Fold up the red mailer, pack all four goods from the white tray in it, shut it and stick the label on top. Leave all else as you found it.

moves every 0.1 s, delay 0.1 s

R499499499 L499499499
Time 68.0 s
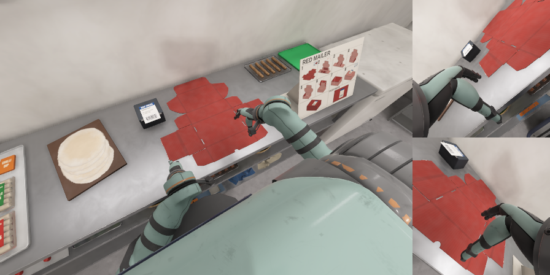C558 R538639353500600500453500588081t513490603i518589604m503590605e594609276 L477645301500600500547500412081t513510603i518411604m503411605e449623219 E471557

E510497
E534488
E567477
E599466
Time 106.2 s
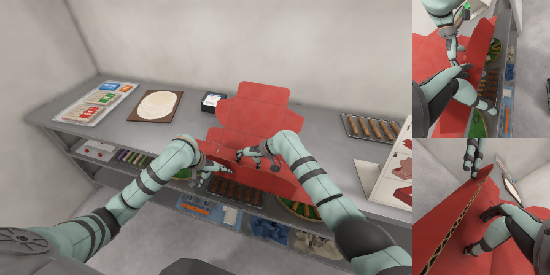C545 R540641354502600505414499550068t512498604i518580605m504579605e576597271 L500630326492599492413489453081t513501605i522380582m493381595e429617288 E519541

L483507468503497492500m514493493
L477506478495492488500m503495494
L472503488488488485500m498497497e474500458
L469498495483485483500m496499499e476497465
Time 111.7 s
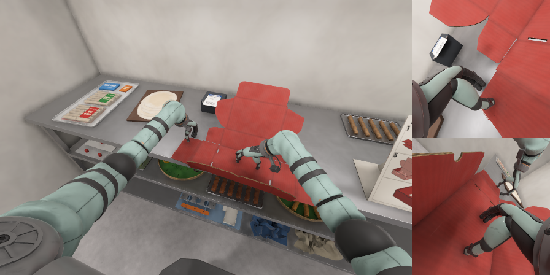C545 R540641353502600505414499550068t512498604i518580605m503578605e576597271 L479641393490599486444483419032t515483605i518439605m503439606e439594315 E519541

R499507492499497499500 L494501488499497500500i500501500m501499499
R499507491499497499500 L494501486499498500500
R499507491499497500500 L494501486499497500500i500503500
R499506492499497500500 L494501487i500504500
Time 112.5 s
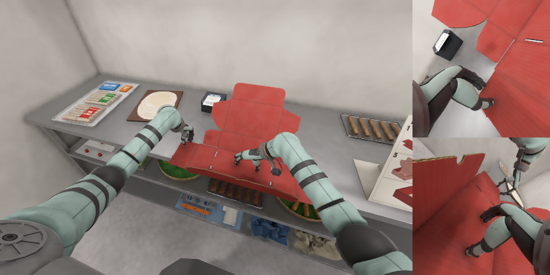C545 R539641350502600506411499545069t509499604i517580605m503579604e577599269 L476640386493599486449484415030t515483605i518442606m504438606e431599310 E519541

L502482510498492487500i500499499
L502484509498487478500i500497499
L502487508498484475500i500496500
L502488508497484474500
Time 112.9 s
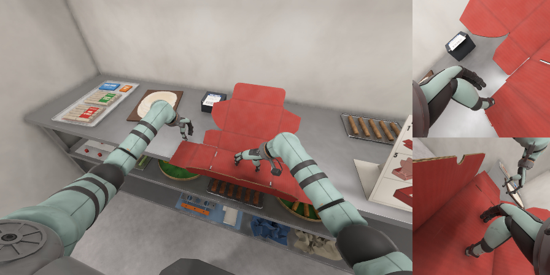C545 R539641350502600506411499545069t509499604i517580605m503579604e577599269 L478633390523596484462494408031t515483605i518440605m504439606e430599309 E519541

L503488508497484474500
L503488507498485476500
L502493504499490485500
L501497501
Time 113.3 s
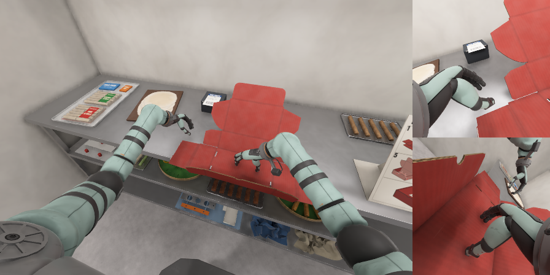C545 R539641350502600506411499545069t509499604i517580605m503579604e577599269 L480628393556582488480500402032t515483605i518439605m504439606e429603306 E519541

hold
hold
L509509505502495488500
L517519511503491477500
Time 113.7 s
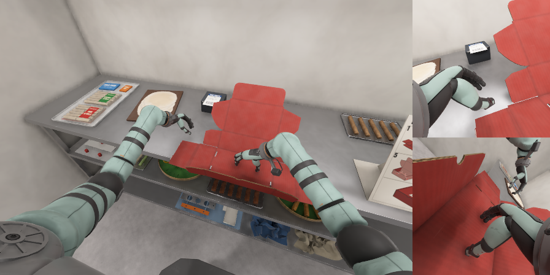C545 R539641350502600506411499545069t509499604i517580605m503579604e577599269 L481630395562578491483502401032t515483605i518439605m504439606e431604305 E519541

L520523514504489473500
L521522512504488474500
L525518505503490480500
L528513497501493486500
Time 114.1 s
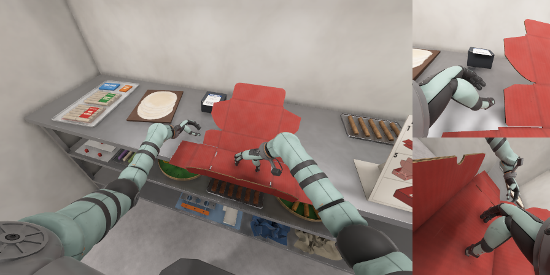C545 R539641350502600506411499545069t509499604i517580605m503579604e577599269 L491638400586550505501509400032t515483605i518439605m504439606e443608303 E519541

L524504489494498493500
L517497483486502499500
L510495480479506501500
L505495480474508501500t500502501
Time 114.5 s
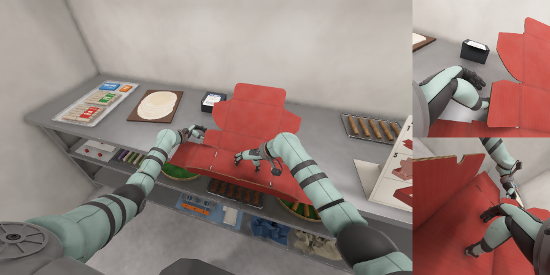C545 R539641350502600506411499545069t510498604i517580605m503579604e577599269 L499639393589545495499490401031t515482604i518439605m504439606e443610301 E519541

L506495482474509501500t499503501
L511495483477509500500
L519497485483509499500t499503500
L525497487490508498500t499502499
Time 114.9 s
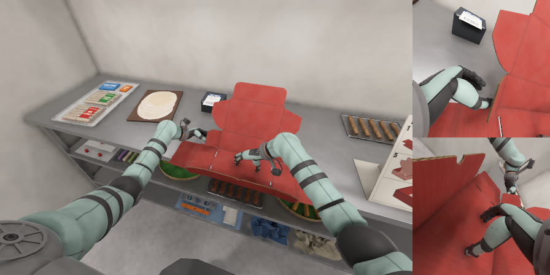C545 R539641350502600506411499545069t510498604i517580605m503579604e577599269 L503637386587540471488460409032t514483605i518439605m504439606e442606305 E519541

L529496491495505498500
L530496494498503498500t500500498
L531494495498501499500t501499499
L526491497498500500500t502497499
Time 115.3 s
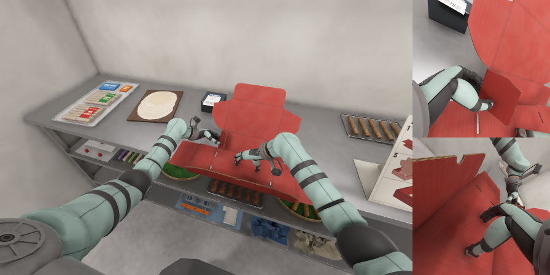C545 R539641350502600506411499545069t510498604i517580605m503579604e577599269 L517636382586535462481453414033t512484603i518439605m504439606e450602308 E519541

L500493504t502496501
L473496510501500500500i500501500
L458495506507500499500t501497500i500502499
L453494496514499497500i501504499
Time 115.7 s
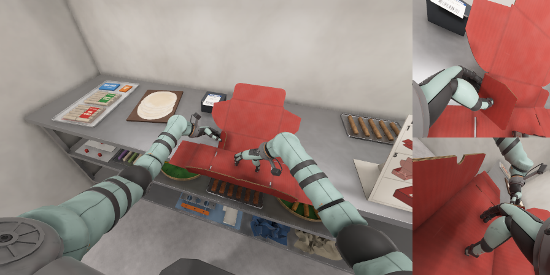C545 R538641350502600506411499545069t510499604i517580605m503579604e577599269 L511634384586535462481454413030t514481604i518438606m504439606e449601310 E519541

L453492484520499494500i500502500
L454491475524499493500t500499500i500500501e471535455
L455492469524499493500i500498500e476531451
L457494465520500494500e479524453
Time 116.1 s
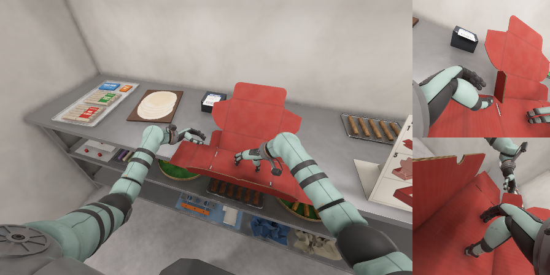C545 R539641350502600506411499545069t510498604i517580605m503579604e577599269 L491631377589538476480485403028t514480604i518440606m504439606e435613296 E519541

L462497460512502495500i500499500
L466500456504504496500
L469502453500505497500
L473503450500505497500
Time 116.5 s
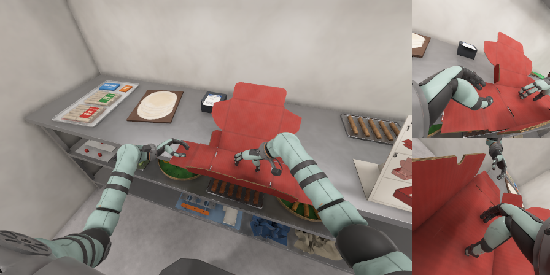C545 R539641350502600506411499545069t510498604i517580605m503579604e577599269 L473630357591536478476500403028t514479604i518439606m504439606e422622271 E519541

L485504447505506496500e491508455
L499507448510508495500e506509456
L520511464510506496500
L535512485506504498500e519506491
